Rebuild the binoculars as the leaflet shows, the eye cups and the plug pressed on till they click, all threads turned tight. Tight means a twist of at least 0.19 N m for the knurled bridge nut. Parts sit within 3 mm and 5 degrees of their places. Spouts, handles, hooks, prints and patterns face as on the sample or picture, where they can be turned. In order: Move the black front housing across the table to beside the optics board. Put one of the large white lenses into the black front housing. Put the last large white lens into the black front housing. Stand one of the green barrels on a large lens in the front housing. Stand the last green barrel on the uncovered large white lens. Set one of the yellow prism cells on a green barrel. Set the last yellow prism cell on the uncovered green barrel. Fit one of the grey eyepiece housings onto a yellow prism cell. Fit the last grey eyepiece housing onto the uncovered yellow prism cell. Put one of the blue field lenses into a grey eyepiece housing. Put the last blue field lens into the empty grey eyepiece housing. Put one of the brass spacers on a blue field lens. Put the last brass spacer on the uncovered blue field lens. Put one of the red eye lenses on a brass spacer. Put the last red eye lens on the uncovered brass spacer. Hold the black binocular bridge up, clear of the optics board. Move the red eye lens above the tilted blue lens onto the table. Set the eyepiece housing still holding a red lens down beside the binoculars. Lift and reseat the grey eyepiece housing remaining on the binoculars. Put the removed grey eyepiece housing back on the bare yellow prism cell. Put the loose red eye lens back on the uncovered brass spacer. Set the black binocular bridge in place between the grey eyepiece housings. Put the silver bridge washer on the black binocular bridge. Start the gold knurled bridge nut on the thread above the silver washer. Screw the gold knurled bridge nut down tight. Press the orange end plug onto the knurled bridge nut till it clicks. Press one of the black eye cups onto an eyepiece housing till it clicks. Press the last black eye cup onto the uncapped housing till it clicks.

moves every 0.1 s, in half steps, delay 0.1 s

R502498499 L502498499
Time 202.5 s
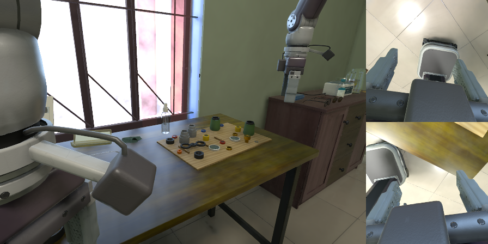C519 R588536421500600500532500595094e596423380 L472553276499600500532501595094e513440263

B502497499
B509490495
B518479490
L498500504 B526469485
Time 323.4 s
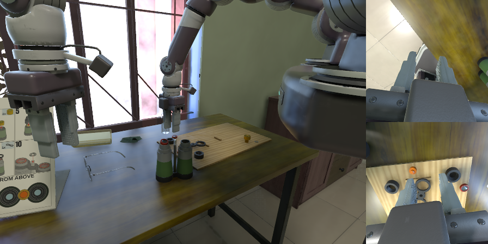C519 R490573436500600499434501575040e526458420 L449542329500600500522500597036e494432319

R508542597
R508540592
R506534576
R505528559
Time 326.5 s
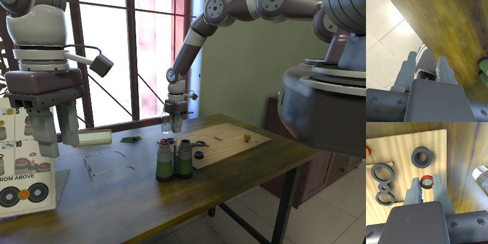C519 R494581454500600501434499575022e530468431 L449542329500600500522500597036e494432319

R519450393
R519450393
R519452393
R518452392e499440434 Le499504501
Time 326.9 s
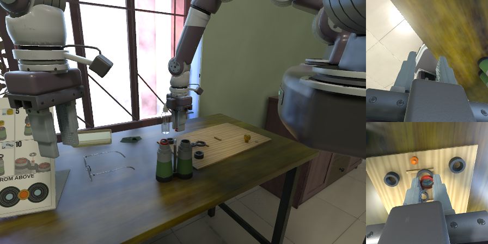C519 R497571432500600501434499575022e529452418 L449542329500600500522500597036e494432319

R519454390
R519460393
R518470397
R516482409
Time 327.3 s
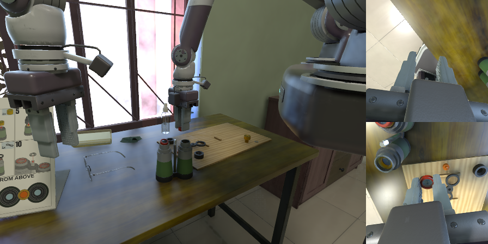C519 R501561410500600501434499575022e529441403 L449542329500600500522500597036e494433319

R514494426
R508508456
R505516480
hold
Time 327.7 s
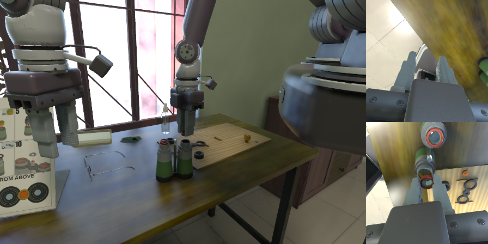C519 R503560395500600501434500575022e530438393 L449542328500600500522500597036e494433319

R503502500
hold
hold
R503506500
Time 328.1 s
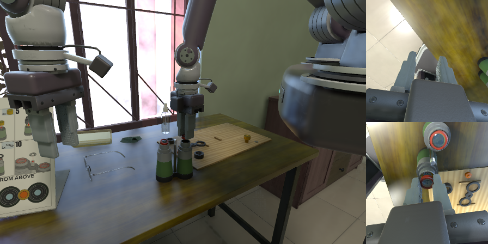C519 R503562394500600500434500575022e529440393 L449542329500600500522500597036e494433319

R501514501
R501516501
R503512500500500500514
R503506500
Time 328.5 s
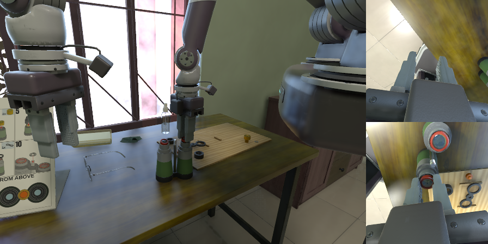C519 R503564394500600500434500575022e528442393 L449542329500600500522500597036e494433319

hold
hold
R503496500
R501486501
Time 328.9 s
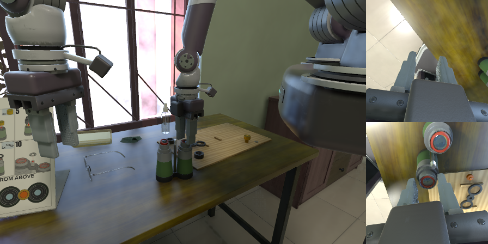C519 R503565394500600500434500575036e527442393 L449542329500600500522500597036e494433319

R503476506
R506472520500504500500
R510476539500510500500
R514492567500516500500
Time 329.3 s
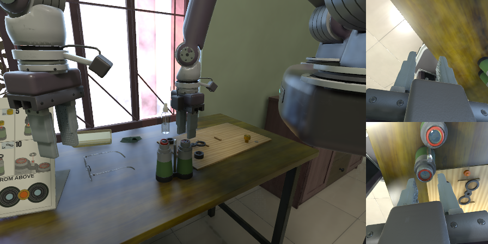C519 R504561397500600500435500576036e529439394 L449542328500600500522500597036e494433319

R518514587500520500504
R520534594500520500500
R521548593501518501500
R519556591501518501500
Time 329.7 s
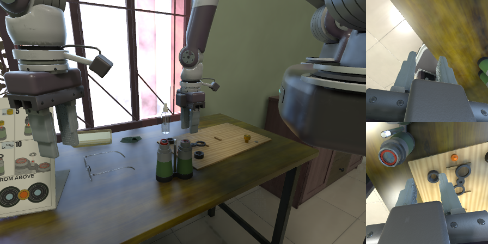C519 R507565414500600499446501584040e530441406 L449542329500600500522500597036e494433319

R518560587501518501500
R518560584501518501500
R518556579501518501500
R516546566503516500500
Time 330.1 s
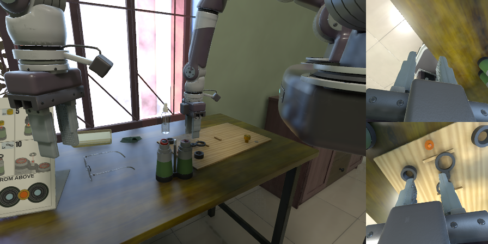C519 R510577432500600499457501590040e530452421 L449542329500600500522500597036e494432319

R512538549503512500500
R507528528
R503520514
R502510504
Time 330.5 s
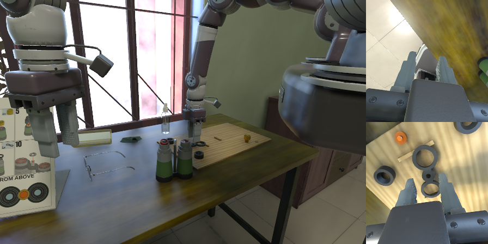C519 R512585441500600500464500593040e532461429 L449542329500600500522500597036e494432319

R501504499500500500500
hold
R500498500
R501500501
R501510501
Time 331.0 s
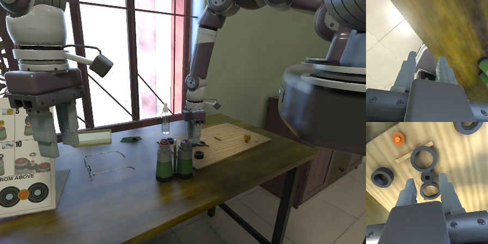C519 R512586441500600500464500593040e531462429 L449542329500600500522500597036e494432319

R501520499
R501522499
R501516499
R500508500
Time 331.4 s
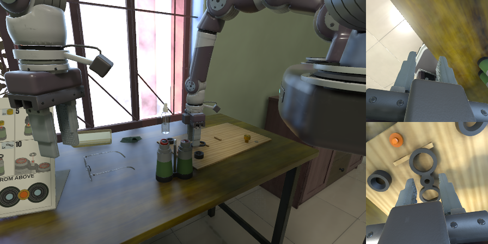C519 R512589441500600500464500593040e531466430 L449542329500600500522500597036e494433319

hold
hold
R501498499500500500460
hold
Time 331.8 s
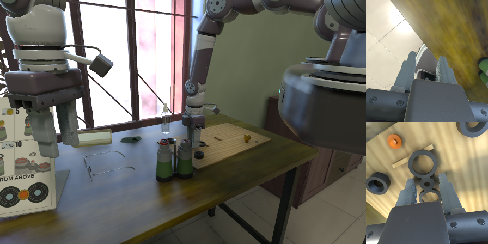C519 R512591441500600500464500593040e531467430 L449542329500600500522500597036e494432319

hold
R503498500
R503496500
R501486499
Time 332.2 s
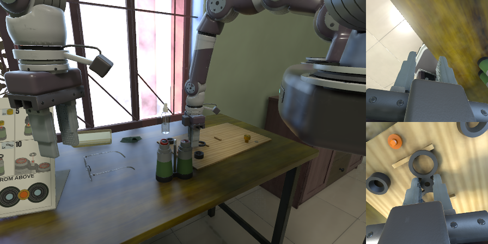C519 R512590441500600500464500593023e531467430 L449542329500600500522500597036e494433319

R500472494
R493452478500502500500
R487436458
R480430436500504500500
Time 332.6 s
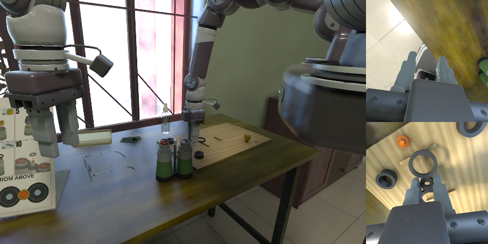C519 R511583439500600500465500594023e531462428 L449542329500600500522500597036e494432319

R475432420
R472434412499504499500
R472434412499504499500
R472436412500504500500
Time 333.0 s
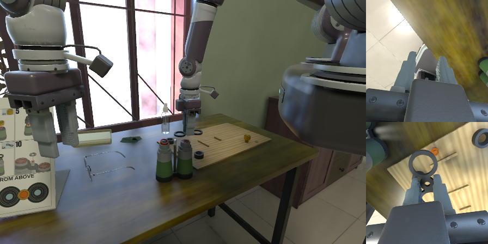C519 R505569422500600501467499594023e529449415 L449542329500600500522500597036e494433319

R474440411499504501500
R472452406497504500500
R471468408497504500500
R474488419499504499500
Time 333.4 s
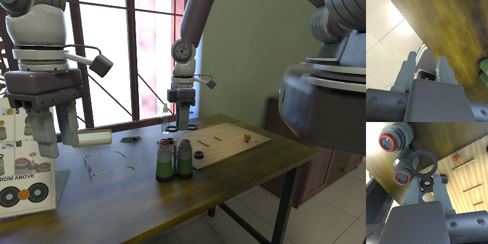C519 R499559404500600501470499595023e530439400 L449542329500600500522500597036e494433319

R480504436499504499500
R488514462
R496516483
R501510496
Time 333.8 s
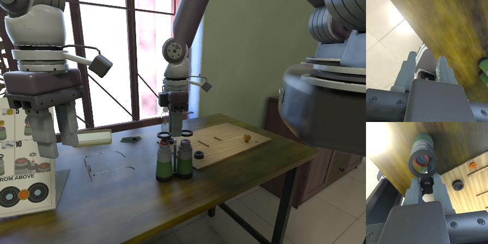C519 R495560392501600500472500596023e528440391 L449542328500600500522500597036e494433319

hold
hold
hold
R499498510 L507500510500496500500
R495498526 L516504521500492500500
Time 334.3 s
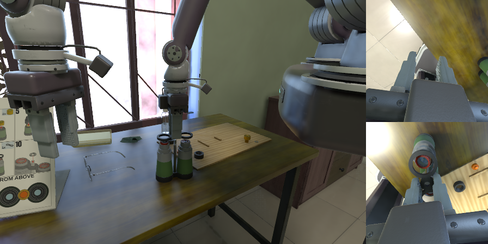C519 R495561392500600500472500596023e528442391 L449542329500600500522500598036e494433319

R488496549 L530508541500484500500
R483494569 L541512559500478500476
R478494586 L550516576500472500500
R476492597 L556520584500470500500
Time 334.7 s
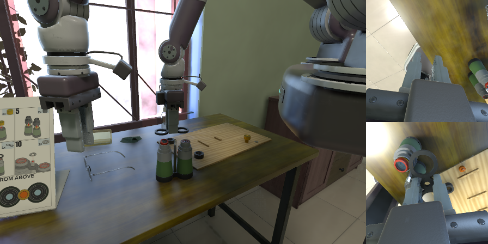C519 R492560403501600499472501596023e527443397 L455544338500600500510500600012e496433323

R473492597 L560520588500468500500
R476492592 L560520588500466500500
R482494576 L559520587500466500500
R486494560 L559522587501468499500
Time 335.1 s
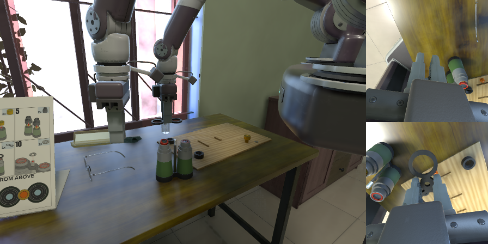C519 R486559423500600499472501596023e527446409 L466549357499600499486501599012e501434335

R489494539 L560522588503468500500
R492496523 L559522587503468500500
R499498510 L554520583501468499500
L551518577501470499500
